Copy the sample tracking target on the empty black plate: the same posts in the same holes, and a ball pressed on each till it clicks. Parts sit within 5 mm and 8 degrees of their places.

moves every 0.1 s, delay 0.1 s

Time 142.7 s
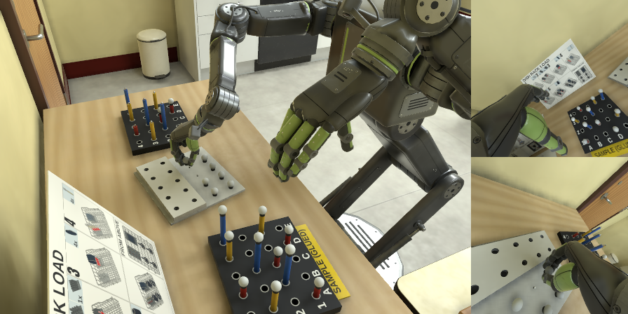C537 R463653455500600500409500541006t515538624i523559625m506558625r490541558l479540553e496584516 L526578361500600500593500537096t515512623i521394624m504394625r487393622l472396602e608576359

R457484533499489500500
R459484535499488500500i500496499r499501499l500501499
R461485537500487500500
R461484538500487501500
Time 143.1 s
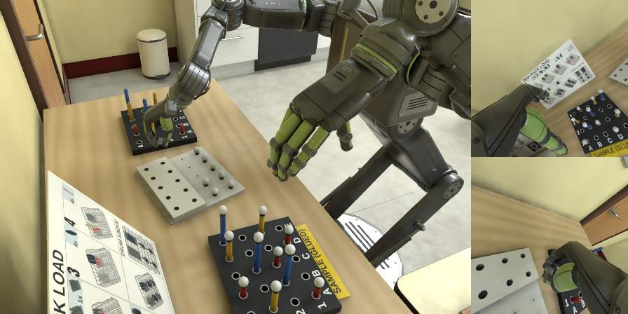C537 R445647469500600500403500525006t515538624i524559625m506558625r490542557l478541552e493580532 L526578361500600500593500537096t515512623i521394624m504394625r487393622l472396602e608576359

R462484539499488501500
R464485540499488501500
R469487540500489500500
R474491538500491500500
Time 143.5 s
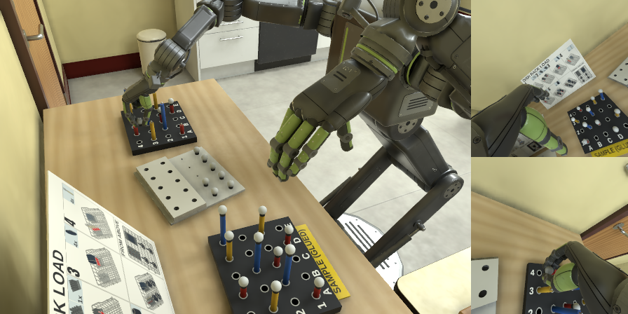C537 R427640487500600500400500505005t515538624i524558625m506558625r490542556l478541551e494578550 L526578361500600500593500537096t515512623i521394624m504394625r487393622l472396602e608576359

R481504530500493501500
R488516521500495501500
R494519511500497500500
R498516505
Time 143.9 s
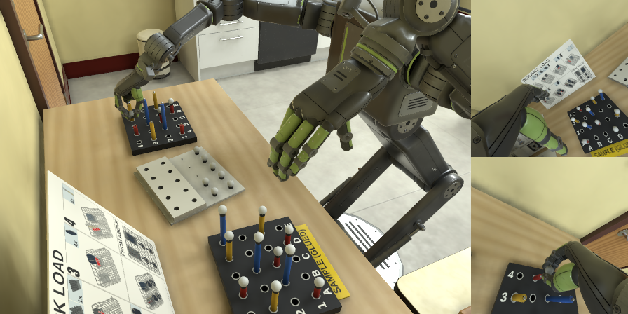C537 R421644496500600500400500497004t515539624i524558625m506558625r490542556l478541551e494580555 L526578362500600500593500537096t515512623i521394624m504394625r487393622l472396602e609576359

R501510501
R502506501
Rt499506498m501495498r500501499
hold
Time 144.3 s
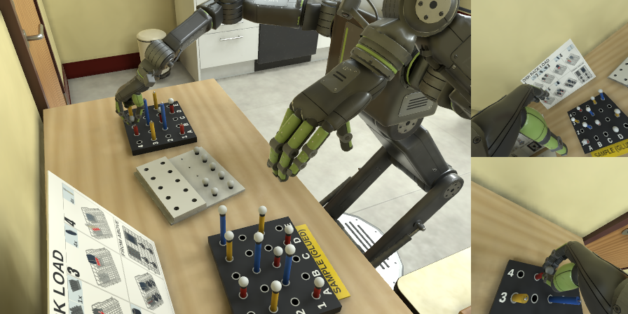C537 R421648497500600500400500497004t515539624i524558625m506558625r490542556l478541551e494583555 L526578361500600500593500537096t515512623i521394624m504394625r487393622l472396602e608576359

hold
R501500501
R502501502
R504503502
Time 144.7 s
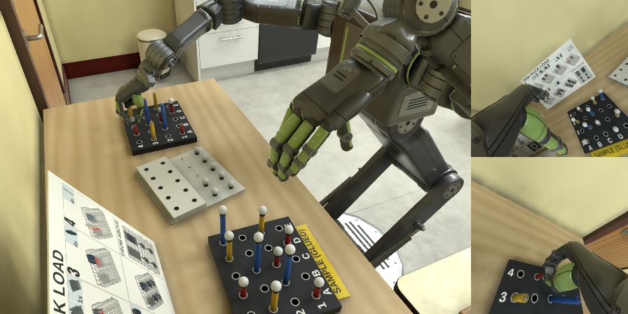C537 R421649497500600500400500497004t515538624i524558625m507558625r490543556l478541551e494583555 L526578361500600500593500537096t515512623i521394624m504394625r487393622l472396602e608576359

R503503502
R502502501
R501501501
R501502501
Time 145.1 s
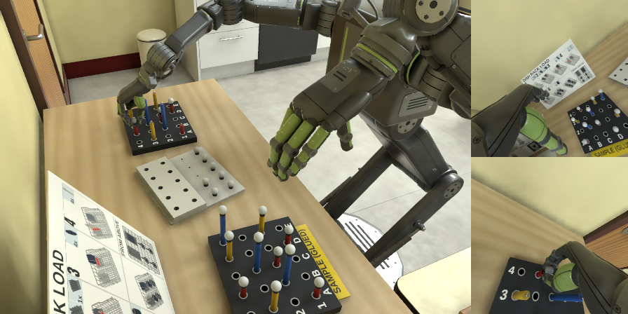C537 R421650497500600500400500497005t515538624i524558625m507558625r490543556l478541551e494583556 L526578361500600500593500537096t515512623i521394624m504394625r487393622l472396602e608576359

R500502501
R500501501
R501501501
R501501501
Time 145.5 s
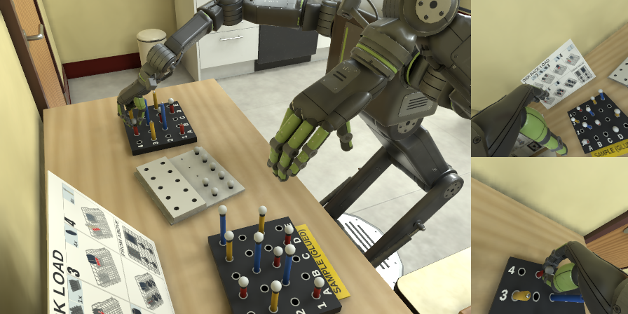C537 R421651497500600500400500497005t515538624i524558625m507558625r490543556l478541551e494584556 L526578361500600500593500537096t515512623i521394624m504394625r487393622l472396602e608576359

hold
R501500501500499500500
hold
hold
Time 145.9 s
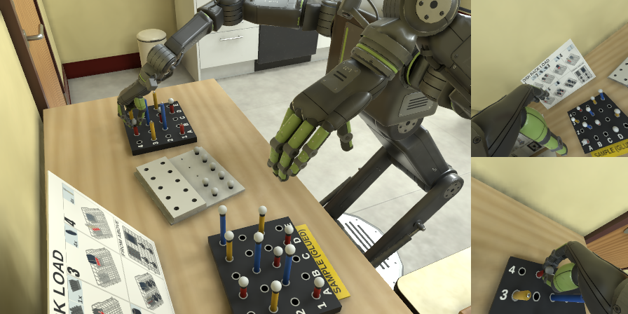C537 R421651497500600500400500496004t515538624i524558625m507558625r490543556l478541551e494584556 L526578361500600500593500537096t515512623i521394624m504394625r487393622l472396602e608576359

R501497501
R501495501
R501493501
R501493500
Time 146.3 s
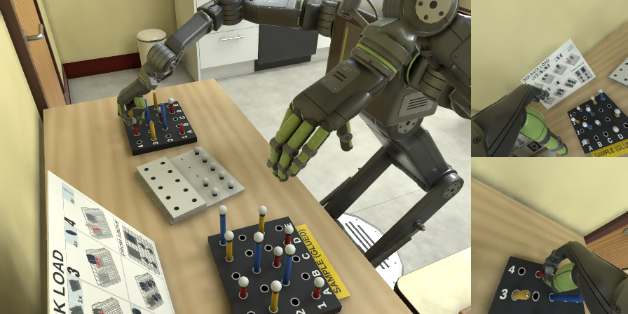C537 R421650497500600500400500496005t515538624i524558625m507558625r490543556l478541551e494584556 L526578361500600500593500537096t515512623i521394624m504394625r487393622l472396602e608576359

R500494500
Rt501506499i499497499
hold
hold
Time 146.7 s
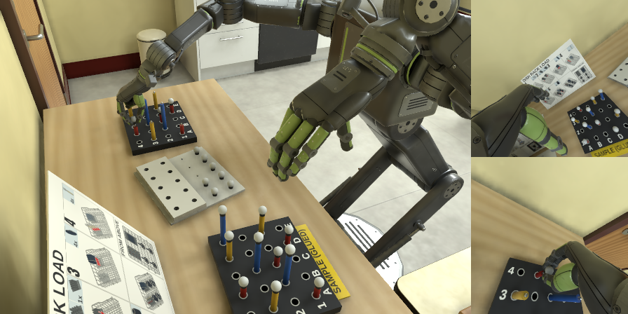C537 R421649497500600500400500496005t515538624i524558625m507558625r490543556l478541551e494583556 L526578361500600500593500537096t515512623i521394624m504394625r487393622l472396602e608576359

hold
R501499501t500505498m499496498
R501501501t500504498i499498499r500500501l500500501
R501503501m499497499r500500502
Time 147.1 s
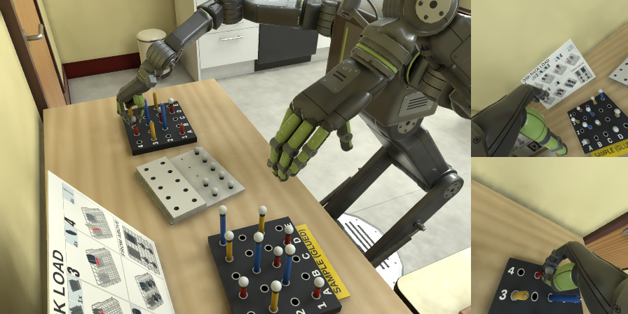C537 R421649497500600500400500496005t515538624i524558625m506558625r490543556l478541551e494583556 L526578361500600500593500537096t515512623i521394624m504394625r487393622l472396602e608576359

R501503501t500505498m500496498r500499502
R500502501t501507498i499497499r500500501
R500501501r500500499
R501502501l501500499
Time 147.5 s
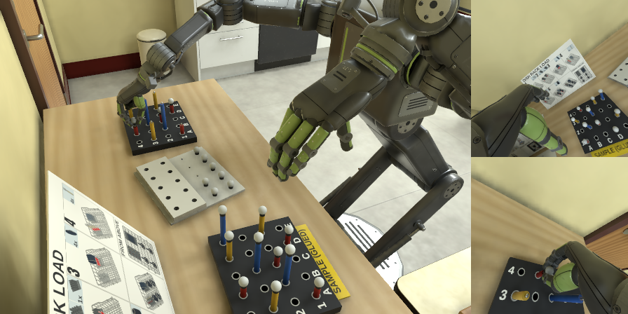C537 R421650497500600500400500496005t515538624i523558625m506557624r490542558l478541552e494584556 L526578361500600500593500537096t515512623i521394624m504394625r487393622l472396602e608576359

Rr500501499
R501499501r500501499
hold
hold
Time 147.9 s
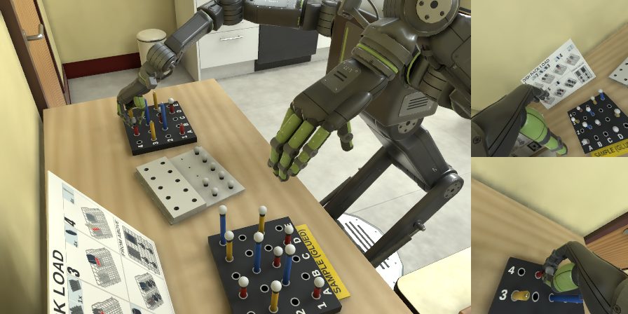C537 R421650497500600500400500496004t516538624i523558625m506557624r490543556l478541551e494584556 L526578361500600500593500537096t515512623i521394624m504394625r487393622l472396602e608576359

hold
hold
hold
Rt499505499m500497499
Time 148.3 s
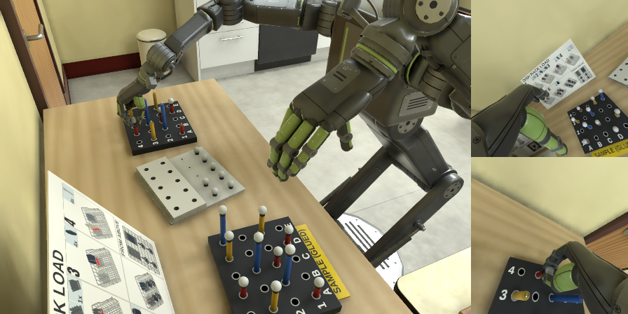C537 R421650497500600500400500496004t516538624i523558625m506557624r490543556l478541551e494584556 L526578361500600500593500537096t515512623i521394624m504394625r487393622l472396602e608576359

R501498501t499504499i500498499r500500501
R501496501r500499501l500500501
R500494501
R500494500m500497499r500499501
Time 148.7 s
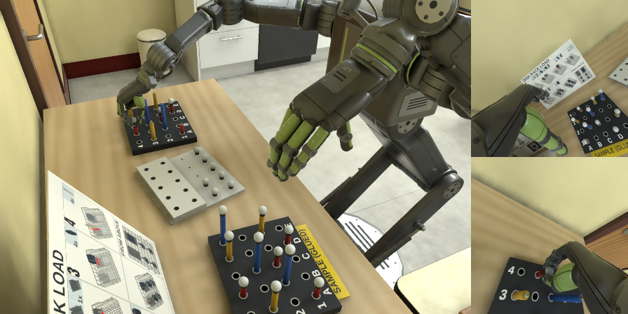C537 R421650497500600500400500496005t515537624i524558624m506558625r490543557l478541552e494583556 L526578361500600500593500537096t515512623i521394624m504394625r487393622l472396602e608576359

hold
R501498501
hold
Rt500505499
hold
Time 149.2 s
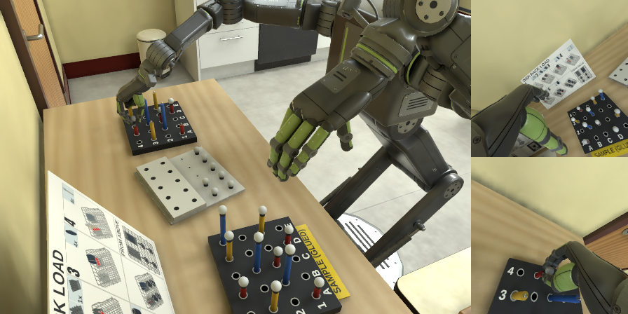C537 R421649497500600500400500496005t515538624i524558624m506558625r490542558l478541552e494583556 L526578361500600500593500537096t515512623i521394624m504394625r487393622l472396602e608576359

hold
R501500500t500506498
R501502500
R501504501
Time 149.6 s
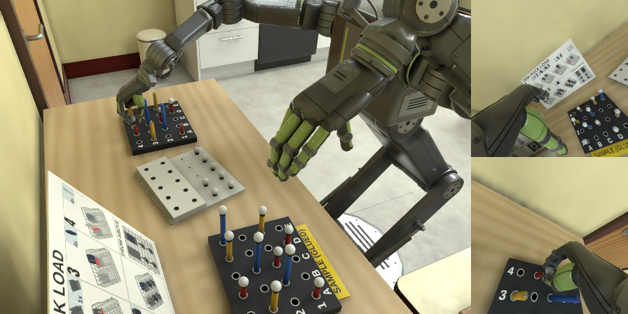C537 R421649497500600500400500496005t515538624i524558625m506558625r490542558l478541552e494583556 L526578361500600500593500537096t515512623i521394624m504394625r487393622l472396602e608576359

R501503501
R501502501
R501501501
R501502501
